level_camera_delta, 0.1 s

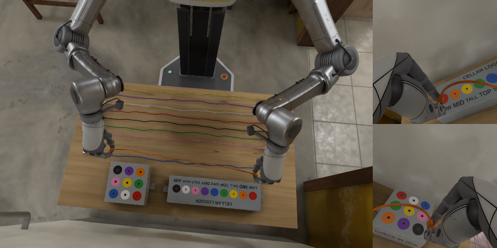R -264 853 188, 14 99 -6, -21 -3 -98, 2, tips 16 37 135, 17 64 136, 7 48 70, -11 46 62. L 233 889 110, -13 99 -3, -2 3 100, 0, tips 16 -38 135, 17 -62 136, 7 -48 70, -11 -46 62. Base. Camera 1045, -1 95 31, 100 1 0

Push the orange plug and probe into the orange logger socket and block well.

R527493481497502482498t501510497i501491497m500500500r500500501 L492494477500498518499t501488496i502513496m500499500r500500499 B500500500
